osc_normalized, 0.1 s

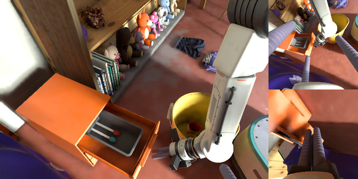R 629 -210 241, 65 -26 -71, -66 26 -70, 8. L 569 -20 558, -16 -88 -44, -93 29 -23, 116. Camera 744 -20 940, -13 -60 -79, -97 24 -3

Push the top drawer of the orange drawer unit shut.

[0.068, -0.059, -0.004, 0.000, 0.000, 0.000, 1.00, 0.000, 0.000, 0.000, 0.000, 0.000, 0.000, -1.00]
